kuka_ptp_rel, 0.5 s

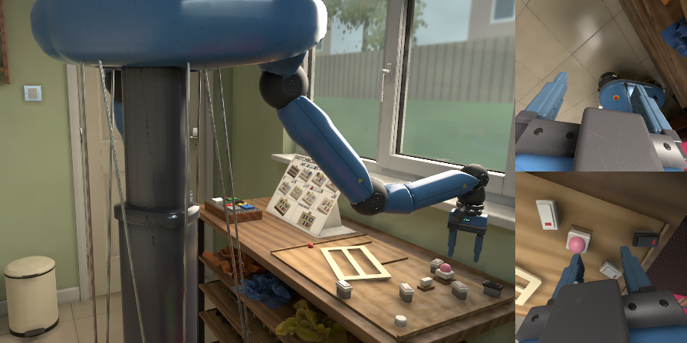R joints 55 35 69 0 -104 -42, 400 -667 107, 0 1 -100, -22 -98 -1, 55. L joints 16 20 87 0 -108 -16, 535 350 76, 0 0 -100, 0 -100 0, 94. Torso joints 681. Base. Camera -877 -511 548, 92 34 -18, 35 -94 2

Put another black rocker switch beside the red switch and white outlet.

R: PTP_REL {A1 5.05, A2 8.30, A3 -16.67, A4 -0.39, A5 8.58, A6 1.46}
L: PTP_REL {A1 0.04, A2 0.04, A3 -0.10, A4 0.02, A5 0.04, A6 -0.03}
